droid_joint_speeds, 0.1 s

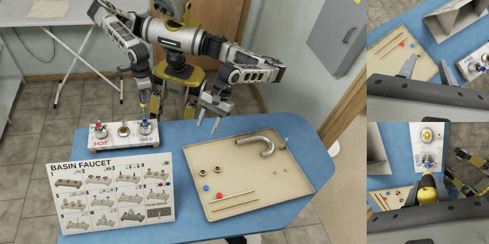R joints 128 3 -114 75 -48 83 110, 441 27 284, 1 0 -100, -75 -66 0, 31. L joints 106 67 -82 102 -90 84 22, 498 319 297, 46 -11 -88, -24 -97 0, 50. Torso joints 432. Base. Camera 1108 427 1040, -61 -20 -76, -36 93 5

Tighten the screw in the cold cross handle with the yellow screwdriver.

[-0.02, 0.05, 0.15, -0.02, -0.09, 0.11, -0.59, 0.80, 0.01, 0.01, 0.00, 0.02, 0.00, 0.00, 0.01, 0.54, 0.000, 0.000, 0.000, 0.00]
